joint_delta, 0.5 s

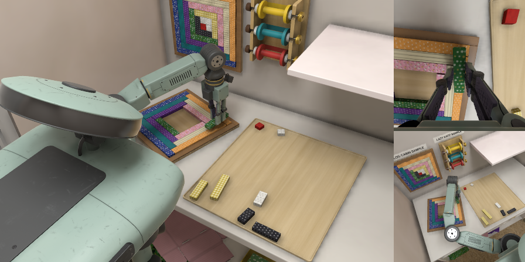R joints -57 103 77 87 78 101 -21, 765 107 68, 3 -1 -100, -21 -98 0, 24. Torso joints 496. Base. Camera -198 -526 939, 62 47 -63, 56 -82 -6

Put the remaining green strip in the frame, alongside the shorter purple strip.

R397501516425509488722490 B500500500
